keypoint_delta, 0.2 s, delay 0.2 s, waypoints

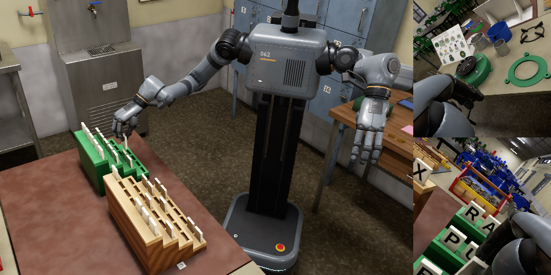R -307 775 1150, -18 97 -15, -79 -24 -56, 2, tips 16 37 123, 24 55 125, 6 56 124, -13 42 57. L 429 574 818, 0 100 0, 32 0 95, 96, tips 17 13 122, 29 -106 123, 6 -107 125, -18 -107 121. Camera 954, 1 56 83, 100 -1 0

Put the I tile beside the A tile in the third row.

R477536532487497498494498504t506535481i498480491m500484491r500499501 L500500500499500500500500500
